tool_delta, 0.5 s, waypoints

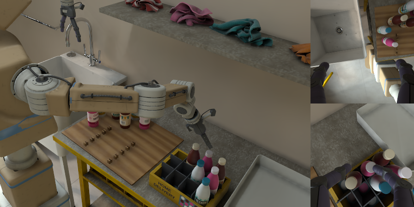R 271 811 899, 52 85 12, 23 0 -97, 41, tips 0 -29 146, 0 28 147. L -377 597 1386, 0 100 0, 71 0 -70, 126, tips 0 75 146, 0 -74 147. Base. Camera 1051, 4 58 81, 100 -7 0

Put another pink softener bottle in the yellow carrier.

R459316481521515471499t500499500i500500500 L500499500 B500500500
